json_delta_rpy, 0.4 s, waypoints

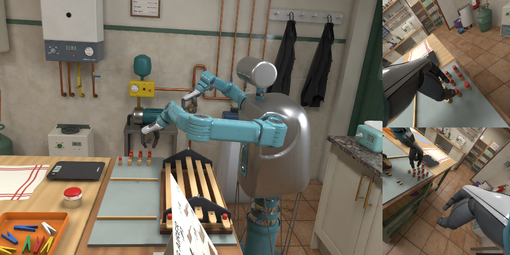R 414 -268 1049, -2 17 -99, 99 14 0, 14, tips 15 27 125, 15 67 126, 7 43 74. L 596 8 958, 1 -17 -99, -100 -7 1, 11, tips 15 -28 125, 15 -66 126, 7 -43 74. Base. Camera 448 1413 1516, -3 -95 -31, -100 1 6

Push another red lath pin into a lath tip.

{"right": {"position": {"x": 0.0, "y": -0.1, "z": 0.0}, "thumb": {"thumb_x": -0.1, "thumb_y": 0.1, "thumb_z": 0.0}, "index": {"index_x": -0.1, "index_y": -0.2, "index_z": 0.0}, "middle": {"middle_x": 0.0, "middle_y": 0.1, "middle_z": 0.2}}, "left": {"position": {"x": 1.1, "y": 2.2, "z": -47.0}, "rotation": {"roll": 0.0, "pitch": -0.1, "yaw": 0.0}, "thumb": {"thumb_x": 0.1, "thumb_y": 0.3, "thumb_z": 0.0}, "index": {"index_x": 0.3, "index_y": -0.1, "index_z": 0.0}, "middle": {"middle_x": 0.0, "middle_y": 0.0, "middle_z": 0.1}}, "base": {"forward": -0.3, "left": 0.1, "turn_left": 0.0}}
